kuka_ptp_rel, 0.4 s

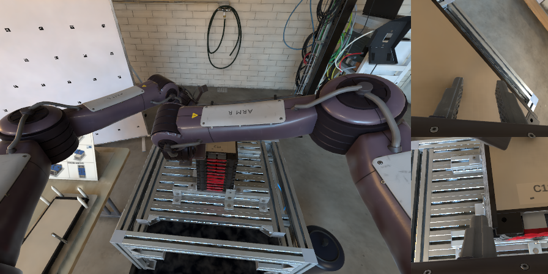R joints 105 -5 -106 86 -75 -22 1, 552 91 267, 62 -1 -79, -1 -100 1, 0. L joints 91 24 -96 62 -43 31 -82, 669 -10 285, 15 -73 -67, -73 -54 43, 41. Torso joints 739. Base. Camera 141 9 721, 74 6 -67, 8 -100 0

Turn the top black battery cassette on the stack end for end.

R: PTP_REL {A1 0.45, A2 8.42, A3 -1.29, A4 11.40, A5 0.12, A6 -2.65, A7 2.79}
R: GRIP(0.3)
L: PTP_REL {A1 -0.94, A2 -0.71, A3 -0.48, A4 -1.34, A5 0.71, A6 0.27, A7 -0.59}
L: GRIP(41.1)
